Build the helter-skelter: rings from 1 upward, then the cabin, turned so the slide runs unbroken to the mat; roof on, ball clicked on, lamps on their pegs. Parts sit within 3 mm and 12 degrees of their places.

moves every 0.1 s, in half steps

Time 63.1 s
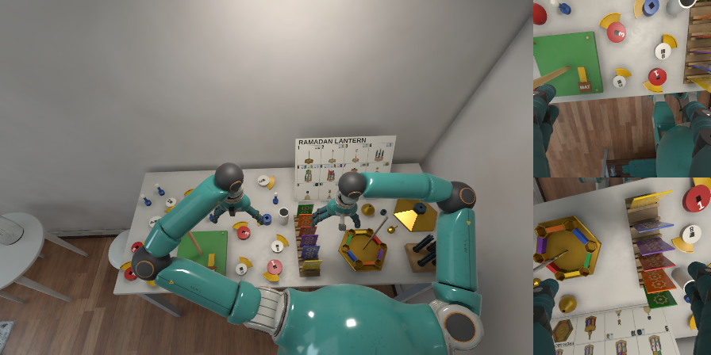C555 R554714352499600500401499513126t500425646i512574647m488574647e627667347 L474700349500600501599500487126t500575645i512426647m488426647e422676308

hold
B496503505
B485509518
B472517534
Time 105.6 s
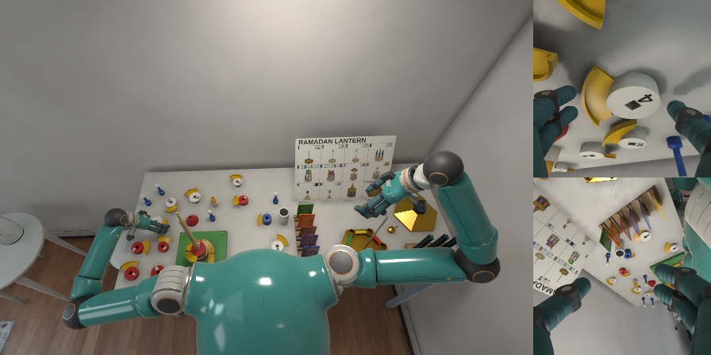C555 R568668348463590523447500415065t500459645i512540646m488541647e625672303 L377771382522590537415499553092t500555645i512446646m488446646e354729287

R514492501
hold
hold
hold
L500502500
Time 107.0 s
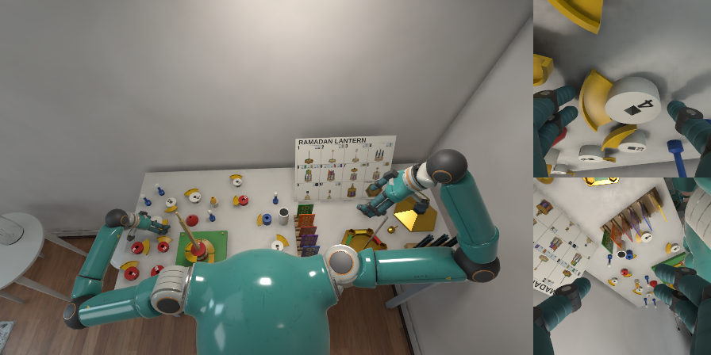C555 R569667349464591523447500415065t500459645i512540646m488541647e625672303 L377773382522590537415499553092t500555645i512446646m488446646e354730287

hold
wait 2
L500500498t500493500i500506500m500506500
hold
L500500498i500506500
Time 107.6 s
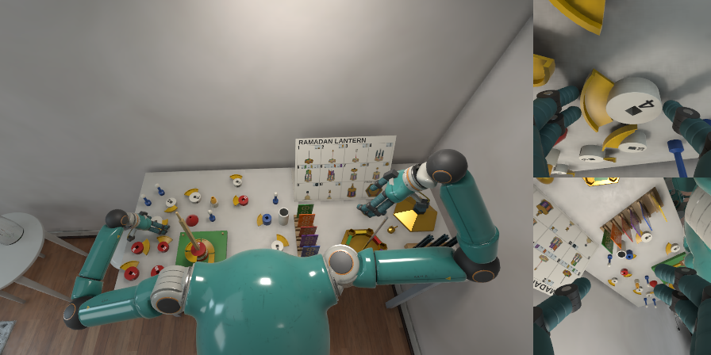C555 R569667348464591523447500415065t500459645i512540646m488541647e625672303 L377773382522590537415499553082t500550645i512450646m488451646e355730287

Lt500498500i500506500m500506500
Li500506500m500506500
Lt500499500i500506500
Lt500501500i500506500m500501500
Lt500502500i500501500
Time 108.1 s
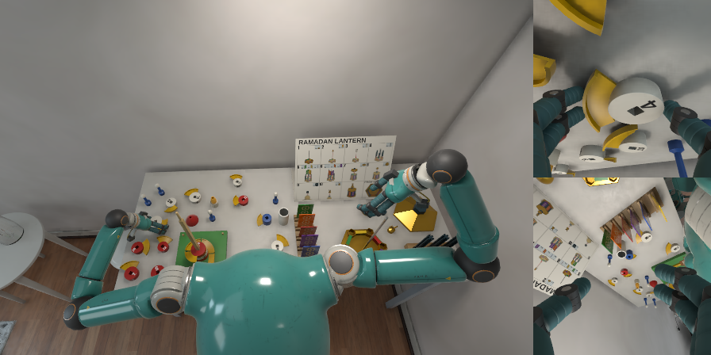C555 R569667348464591523447500415065t500459645i512540646m488541647e625672303 L377773381522590537415499553077t500550645i512455646m488455646e355730287

Lt500492500i500506500m500507500
Lt500481499i500512499m500513499
Lt500475497i500518498m500519498
Li500519498
L500496500t500476497i500521498m500521498
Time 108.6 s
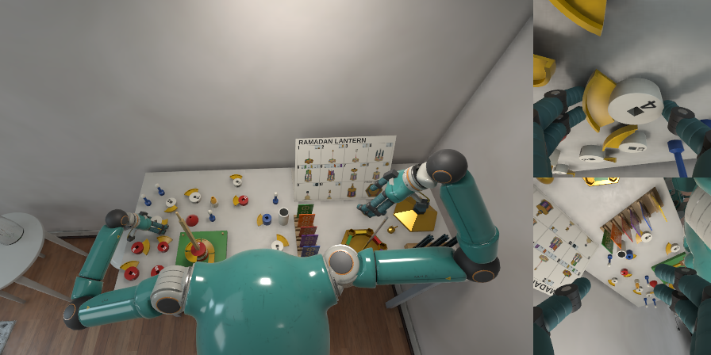C555 R569667348464591523447500415065t500459645i512540646m488541647e625672303 L377773381522590537415499553074t500547645i512457646m488456646e355730287

L500472500
L500444500i500520498
L501420502
L505404503500502500500
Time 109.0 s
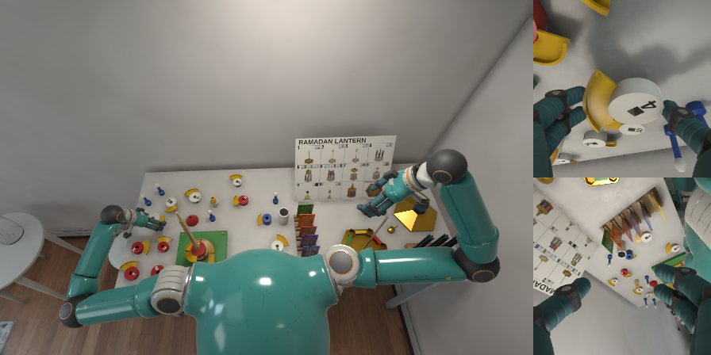C555 R569667348464591523447500415065t500459645i512540646m488541647e625672303 L377762382522590537415499553073t500547645i512457646m488457647e353725288

L518400510
L529408517500502500500
L531426518
L523446514500502500500
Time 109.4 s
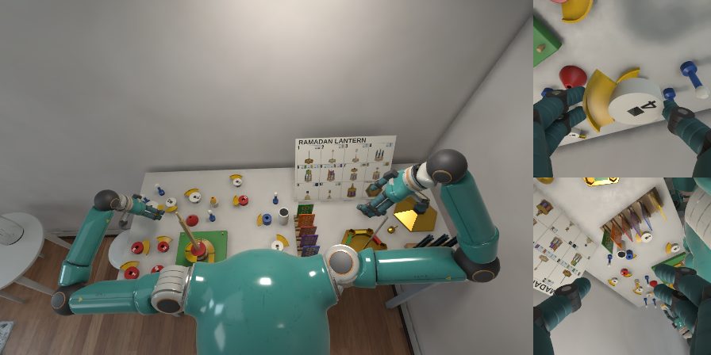C555 R569667349464591523447500415065t500459645i512540646m488541647e625672303 L382743384522590537416499554073t500547645i512457646m488457647e350716295

L512470509
hold
L500502500
hold
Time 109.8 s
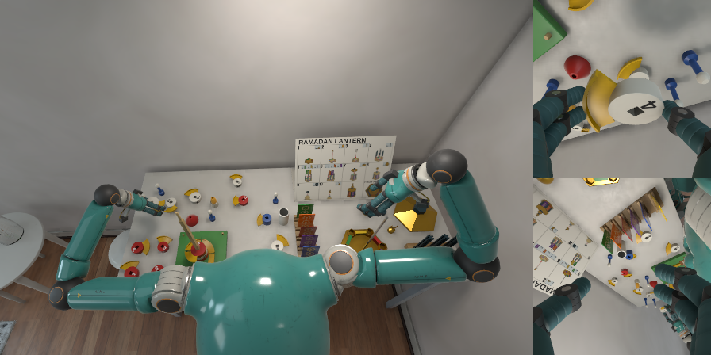C555 R569667348464591523447500415065t500459645i512540646m488541647e625672303 L384740385522590537416499555073t500547645i512457646m488457647e350713298

hold
hold
R500502500 L500502500
Re499494485 Le500496498
R500502500e500484473 L500502500e501488494
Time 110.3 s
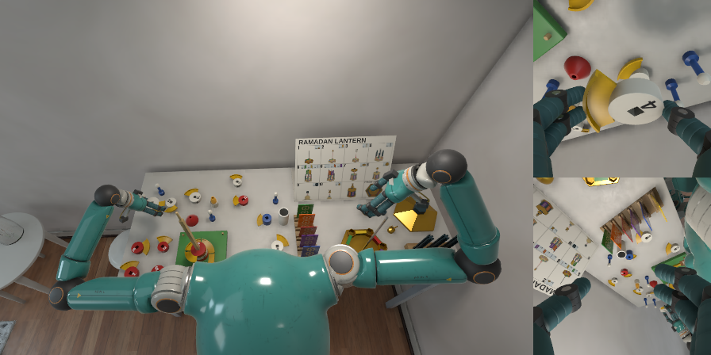C555 R569667349464591523447500415065t500459645i512540646m488541647e625672302 L384740385522590537416499555073t500547645i512457646m488457647e350713297

Re501476463 L500502500e502478492
Re500472459 Le502474490
Re500468459 Le502472490
Re499466461 Le502470490
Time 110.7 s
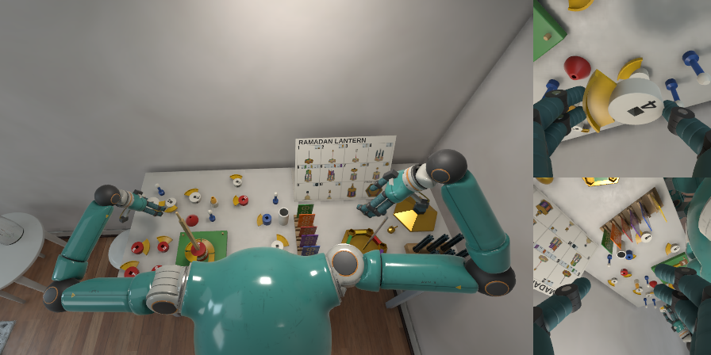C555 R569667348464591523447500415065t500459645i512540646m488541647e625666294 L384740385523590537416499555073t500547645i512457646m488457647e350708295

Re499468463 L498500500e502472492
R500500500e499472471 Le502478492
Re499478479 L500498500e503484497
R500498500 L500496500e501488496
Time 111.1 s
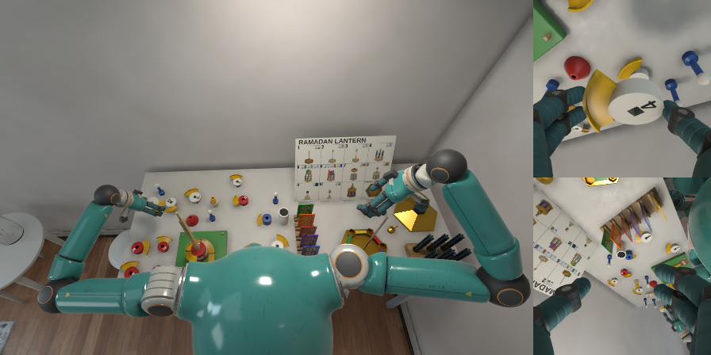C555 R569668349464591523447500415065t500459645i512540646m488541647e625660288 L384740385523590537416499555073t500547645i512457646m488457647e351703294

L500498500e500496498
hold
hold
hold
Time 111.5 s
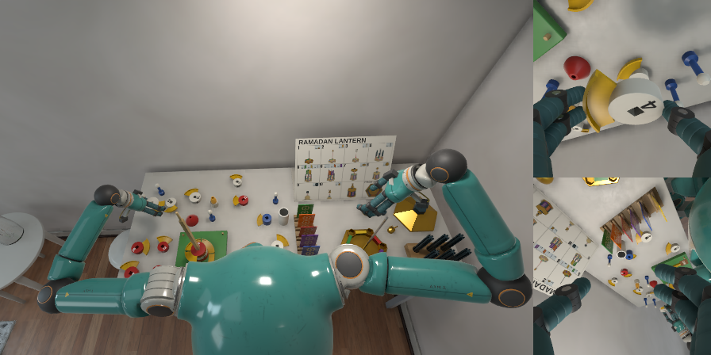C555 R569667349464591523447500415065t500459645i512540646m488541647e625659287 L384740385523590537416499555073t500547645i512457646m488457647e351702294

hold
hold
B498504500
B496508500
B493513500
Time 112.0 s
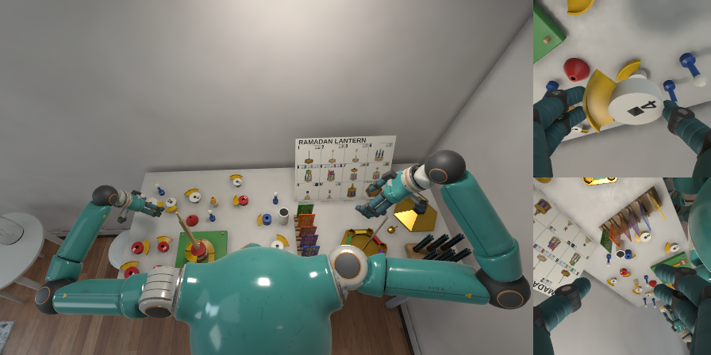C555 R567667348464591523447500415065t500459645i512540646m488541647e624659286 L382740384523590536416499555073t500547645i512457646m488457647e349702293

B490518500
B488523500
B486526500
B485529500
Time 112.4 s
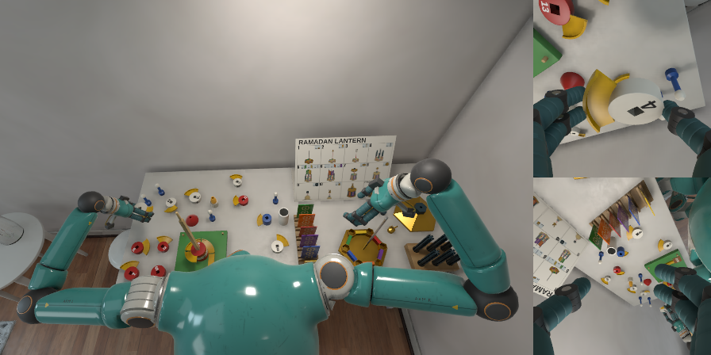C555 R557667342464591523447500415065t500459645i512540646m488541647e615659281 L372740378523590536416499555073t500547645i512457646m488457647e341702288

B483533500
B482535500
B481536500
B481537500
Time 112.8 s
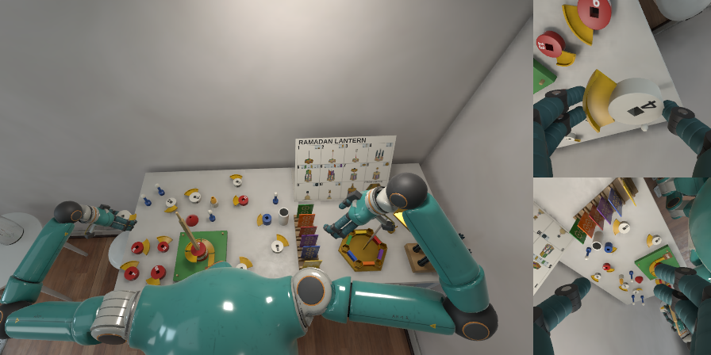C555 R542667333464591523447500415065t500459645i512540646m488541647e600659272 L357740370523590537416499555073t500547645i512457646m488457647e326702279

B481537500
B480537501
B480537501
B482535500
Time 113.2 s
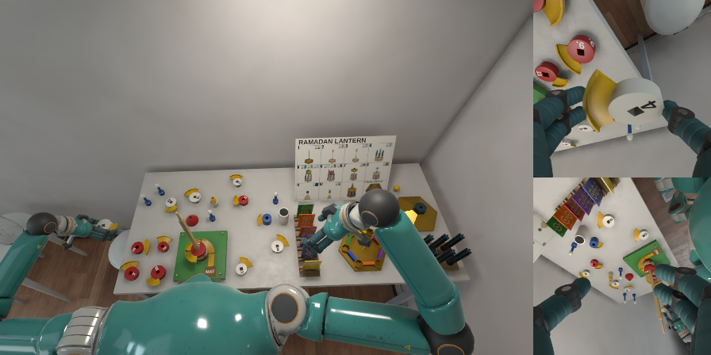C555 R526667323464591523447500415065t500459645i512540646m488541647e585659263 L341740360523590537416499555073t500547645i512457646m488457647e311702270

B483532500
B485530500
B486527500
B488523500
